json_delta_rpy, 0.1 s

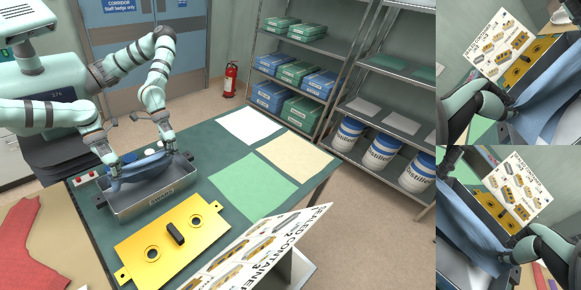R 524 75 955, 8 0 -100, 100 1 8, 1, tips 13 29 106, 21 41 105, 3 45 106. L 530 261 955, 8 0 -100, -100 -1 -8, 1, tips 13 -30 106, 20 -42 105, 3 -44 106. Base. Camera 1083 -24 1517, -56 52 -65, 64 76 6

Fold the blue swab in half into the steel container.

{"right": {"grip": 0.00}, "left": {"position": {"x": -0.8, "y": -0.3, "z": 0.4}, "grip": 0.00}}
